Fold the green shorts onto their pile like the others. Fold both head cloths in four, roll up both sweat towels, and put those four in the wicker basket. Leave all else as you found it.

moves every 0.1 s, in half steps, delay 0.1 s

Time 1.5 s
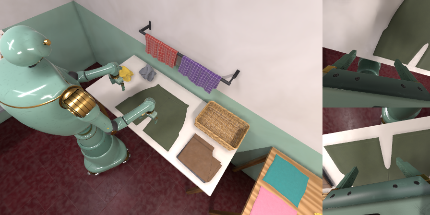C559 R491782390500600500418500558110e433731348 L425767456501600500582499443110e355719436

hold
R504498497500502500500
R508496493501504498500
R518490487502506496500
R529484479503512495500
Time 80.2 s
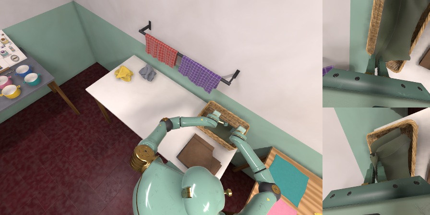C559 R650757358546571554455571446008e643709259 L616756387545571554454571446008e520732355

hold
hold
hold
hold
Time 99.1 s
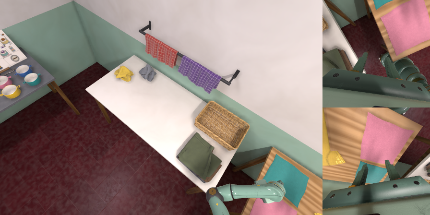C559 R725763211503598521401500514050e755730136 L665763260520598505521501402049e591744251

B502477501
B502482501
B502488500
B501494500
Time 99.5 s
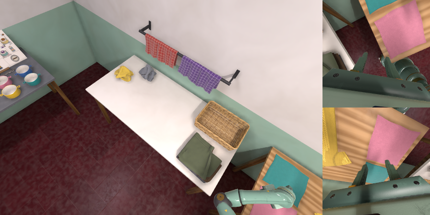C559 R732763206503598521401500513050e761730133 L672763256520598505521501402049e597744247

hold
hold
hold
hold
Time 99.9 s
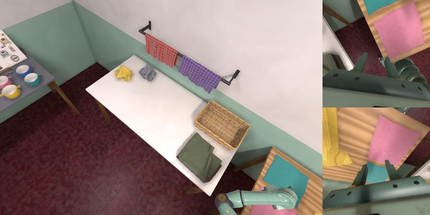C559 R733763206503598521401500513050e762730132 L673763255521598505521501402049e598744247

R506498496500502500500 L496496503500496500500
R512494490501506498500 L487494507501492498500e482486509
R522488482504512497500 L477488515504488497500e468478515
R535484475504518497500 L468484524504482497500
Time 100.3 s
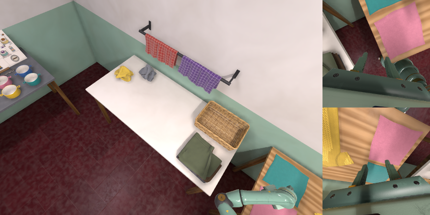C559 R736762204504598521401500517050e764729129 L671762256521598507525501403049e594741249

R546480467504524496500 L458478530504474496500
R556476461505528494500 L449474535507468495500
R558474456505532494500 L443474536507466495500
R559472454504532496500 L442474540507466495500e445478497
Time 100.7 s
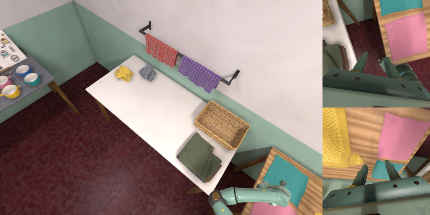C559 R747757197512596524407503535050e768723118 L661757264522596516545504411049e582736250

R559474454504532496500 L442474540507466495500e448478496
R560476452505532494500 L441474537506466496500e446474495
R560476452505532494500 L439474536506464496500e447472493
R558474451505532494500 L439474536507464495500
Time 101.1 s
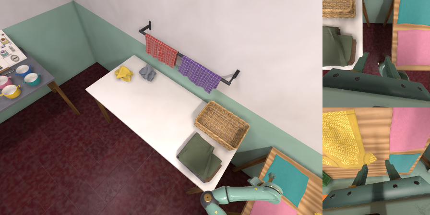C559 R760752186522595524418505558050e770717105 L648751273521594526567506426049e570730249

R557476450505532494500e500480446 L439476536507466495500
R556476452505532494500 L439476536507466495500
R555478449505532494500 L438476534507466495500
R556476447506532492500 L436476533507464495500e454466484
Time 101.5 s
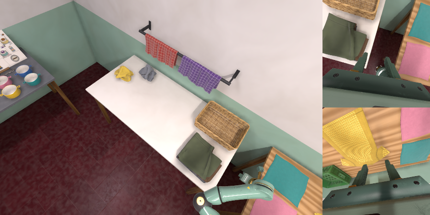C559 R773746176532592521435505576050e770711093 L635746281517592536585505447049e558722246

R553478448505532494500 L436476533507464495500
R553478448505532494500 L436478533506466496500
R553478448505532494500 L436480533506466496500
R551480447505532494500 L436480533507464495500e462456478
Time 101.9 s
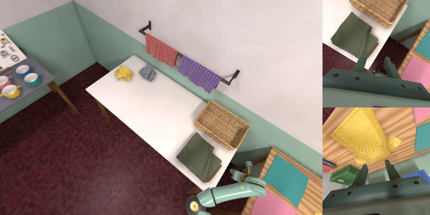C559 R785742164541590517456503590050e768705083 L620741288509589544596504472049e549713242

R552480446505532494500 L435480530507464495500e464458477
R550482445505532494500 L436480528507466495500e474472480
R549482444504530493500 L435480527507466499500
R549482444500528491500 L431482526509466505500
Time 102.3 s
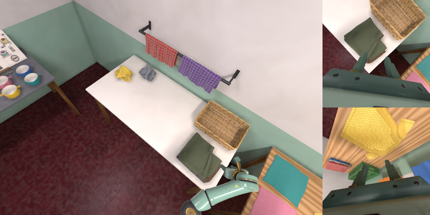C559 R796737152548587509480501598050e764700075 L606737295500587550600500499049e543708237

R546482440498528490500 L427482521510466507500
R541482436498526490500 L423482515507464508500
R537482431496526491500 L419482510507464508500
R535482426496526491500 L417482505509466509500
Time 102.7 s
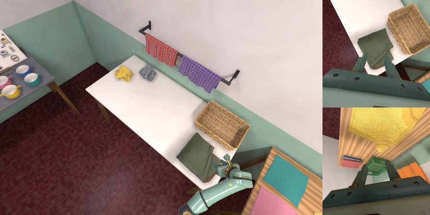C559 R805734140555584499498502600050e762696070 L592734299485584553597503523049e541711235

R532484424496526491500 L414484501509466509500
R529484421496526491500 L411484495507464508500
R526484417496526489500 L408484492507464508500
R524484413496526489500 L407484489506464510500e480492474
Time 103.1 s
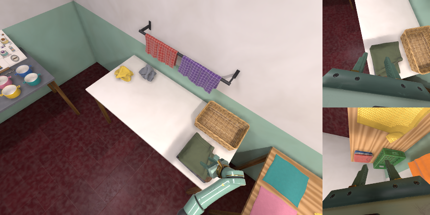C559 R813730121559579484521505598050e755688061 L570729299465579551586506551049e539718229

R520482412496526491500 L405486483506464510500e473480469
R517484408496526491500 L404486481507464508500e474484467
R516486407496528491500 L402486477507464508500e472488461
R514486406496528491500 L398486475507466508500e478490464
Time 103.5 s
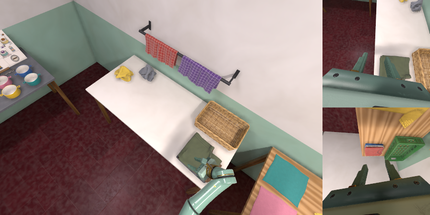C559 R818727101560574469540505591050e748680055 L549726295448574543569506572049e533714222

R511486403496526491500 L397486473507466508500
R509484399497526492500e464480477 L395488469507464508500
R507486398498526490500e466486478 L395490465507464508500e489512468
R506486400496526489500 L396490463507464508500e488506467
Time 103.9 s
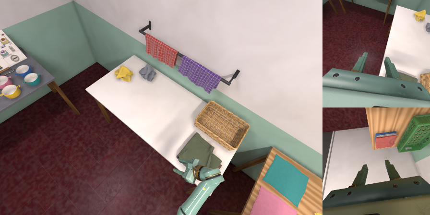C559 R820723079557569456558504581050e740676050 L526723289435569531547505588049e530716214

R506488400496526491500 L396490463507464508500e491508473
R504490403496524491500 L398490462507466508500
R501490418496520494500 L413492467505472507500
R499490435498516495500 L431496472504478506500
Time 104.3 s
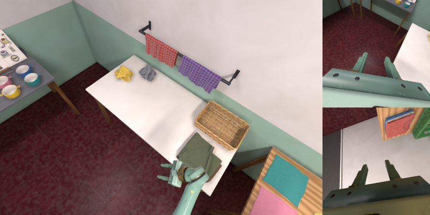C559 R821721058552564443573501569050e734673047 L504721281425564517523501597049e529718210

R500494455498512495500 L454498481503484504500
R502498474497508496500 L472500488501490503500
R501500489 L488500494
hold
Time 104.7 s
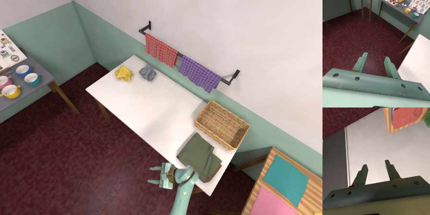C559 R821720049550561439578500563050e733672046 L495720278422562510512500599049e528719209

R500498500
hold
hold
hold
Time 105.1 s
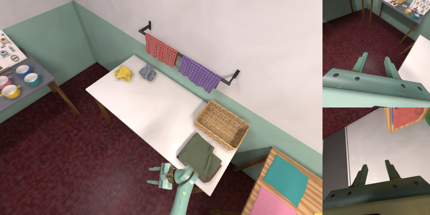C559 R821720049550561439578500563050e733672046 L495720277422562510512500599049e528719209

hold
R502500501 L502500501
hold
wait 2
L498500499
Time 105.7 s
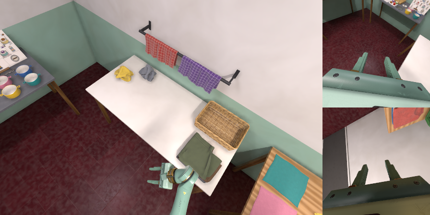C559 R822720049550561439578500563050e733673047 L495720278422562510512500599049e529719209

R500500504 L504500502500502500500
R500500513502496501500 L512500506500504500500
R502500528501492503500 L528500516500508500500
R502500544501488503500 L544500524499514497500
R503500564501484503500 L564500533497520496500
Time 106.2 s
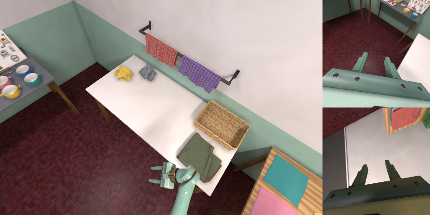C559 R822720054552562441575500566050e734673047 L499720280422562513517500599049e529719210

R503500582503480504500e521512508 L582500542497526496500
R502500593503478504500e526516511 L592502544496530496500
R501500595502476505500e529516514 L597502543496532496500
R499502596502474505500 L601502540496532496500
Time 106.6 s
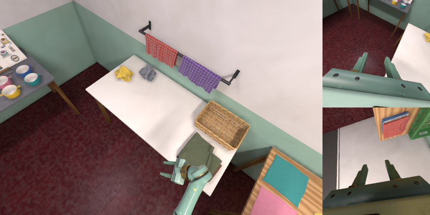C559 R822720072558565451564501577050e740676050 L518720289428564527537502593049e530715216

R496500597503474504500 L602502538496532494500
R492500595503476504500 L601502535496532494500
R491502594502476505500 L601500531496532496500
R489502593502474505500 L600500528496532496500
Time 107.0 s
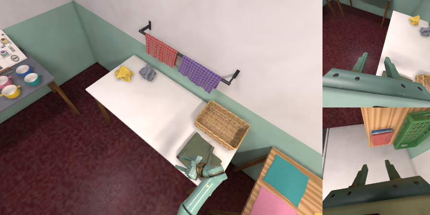C559 R821720094564567463548502588050e747679054 L540721297439567541558503581049e533709223

R485500591504474504500 L600502524496532494500
R483500590504474504500 L598502518498532495500
R480500588502476505500 L597500516498532495500
R476500587503476504500 L597500511496532494500
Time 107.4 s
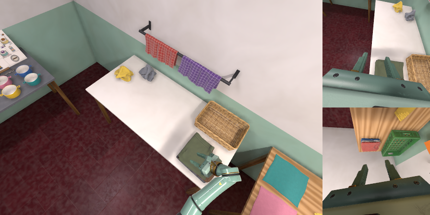C559 R818721114567571478530502595050e754686060 L562721302452570553576503565049e536703230

R475500586503474504500 L597502509496532496500
R472500582503474504500 L595500503496532496500
R468500580502476505500 L593500498496532494500
R467500579503474504500 L591500492496532494500
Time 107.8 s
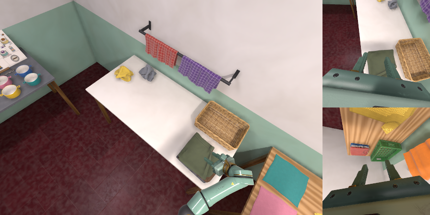C559 R812721131568573490513501599050e759692066 L581721304465572560588502548049e540698235

R463500578501474503500 L589500489497532496500
R461498577499474502500e525528544 L589500484497532496500
R459498576500472500500e521524547 L588500482496532498500
R458496578500472500500 L589498480498532499500
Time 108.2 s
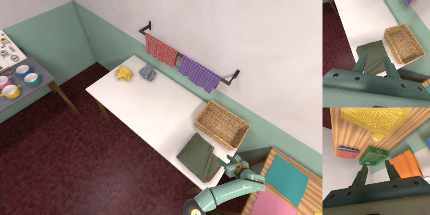C559 R804721148566575504494501600050e765700077 L601721302482574565597501526049e544691240

R456498578501472503500 L590496476498530499500
R454498578501472503500 L591496474498530499500
R452496577500472500500 L592498473499532497500e537472523
R449496575500472500500 L593496471499532497500e542472523
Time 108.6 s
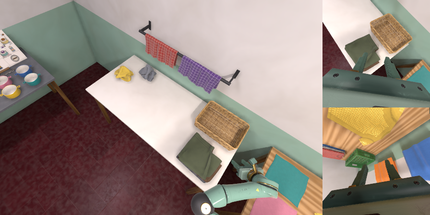C559 R795720166563575518472500596050e770705089 L621721297497575566600501504049e552683246

R446494576500474500500 L594494469498530499500e550468525
R446494576500474500500 L596494466498530499500e555466524
R446494576499472502500 L597494464498530499500e556470522
R441494573499472502500 L594494460498530499500e557474520
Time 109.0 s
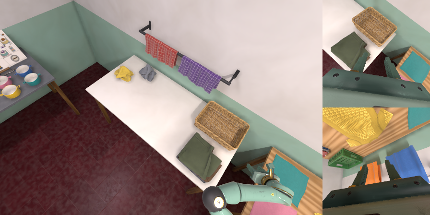C559 R782719185557575532451501587050e772710108 L644720289513576564598501478049e566674252

R439494572502472501500 L596492457498532499500
R437494571502472501500 L595492454499532497500e561460508
R433494571500472500500 L596492452499530497500e564462506
R432492569500472500500 L595490449498530499500e566474507
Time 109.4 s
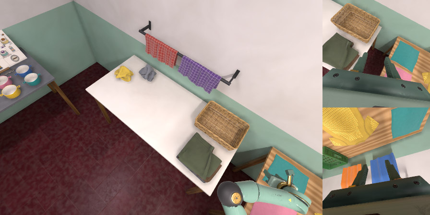C559 R768718201549576543433501575050e771711124 L665718280528576559590501457049e581666255

R433492567499474502500 L591492448498530499500e566484507
R437492558501476503500 L582492449499528497500e559488503
R445494546502480501500 L567492456499524497500e551492501
R459496533502484501500 L551494465500518500500e538494501
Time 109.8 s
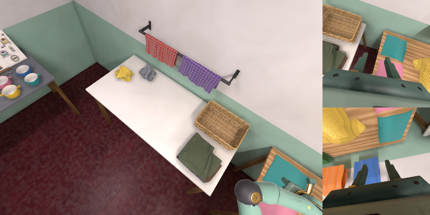C559 R754717215539577551420500561050e767712138 L684717269539577551579500439049e594663256

R474496520500490500500 L532496476500512500500e524498501
R484498510 L517498488
R492498503502498501500 L507498495499502497500
hold
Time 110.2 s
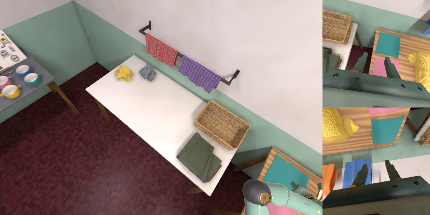C559 R749716219536577553417501556050e765713141 L690716265542577548575500434049e598662256

hold
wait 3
L498498499
hold
hold
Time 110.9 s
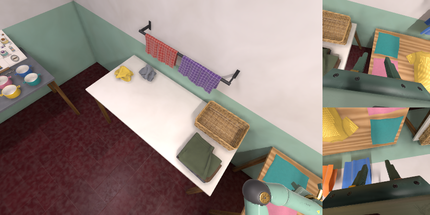C559 R749716219535577554417500555050e765713141 L690716265543577548575500434049e598663256

hold
B500501500
B500504500
B500509500
B499514499
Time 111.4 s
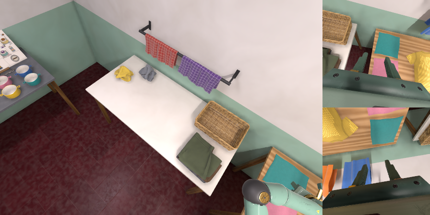C559 R748716220535577554417500555050e765713141 L689716265543577548575500434049e597663256

B499519499
B499523499
B499528499
B499532499
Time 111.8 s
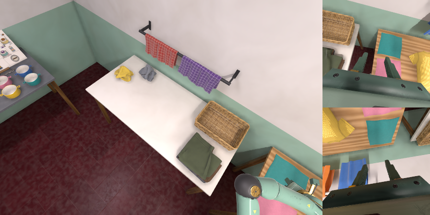C559 R739716226535577554417500556050e755713148 L681716271543577548575500433049e588663263

B499536499
B499540499
B499543498
B499546498
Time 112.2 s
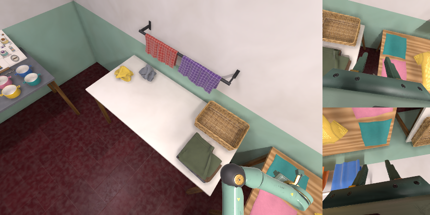C559 R727716234536577553417500556050e745713155 L669716280543577548574500433049e578663270

B498550498
B498552498
B499554498
B499556498
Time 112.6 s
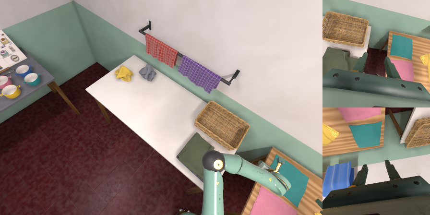C559 R710716247536577553417500556050e728713167 L652716293544576547574500433049e562663284

B498557498
R498498499 B498558498
B498558498
B498558498
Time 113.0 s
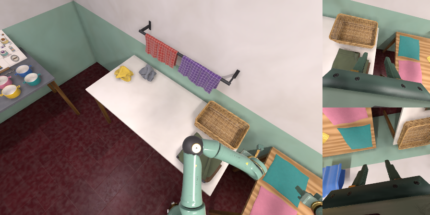C559 R690716261536577553418500557050e708713181 L632716308544577547574500432049e542663299

B498558498
B498558498
B498557498
B498555498
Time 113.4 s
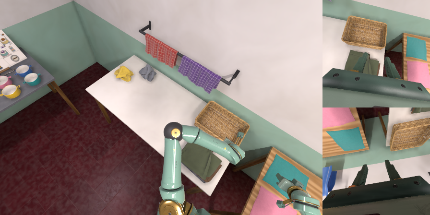C559 R667716278537577553418500558050e682713199 L610716325544577547573500432049e517663319

B499553498
B499551498
B498548498
B498545498
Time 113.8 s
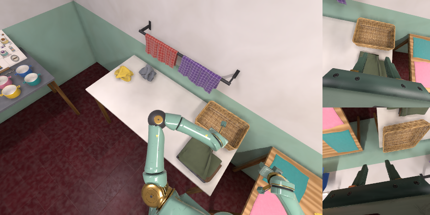C559 R650716292537577552419500558050e664713213 L592716339544577546573499431049e500663333

B499542498
B499539499
B499535499
B499530499
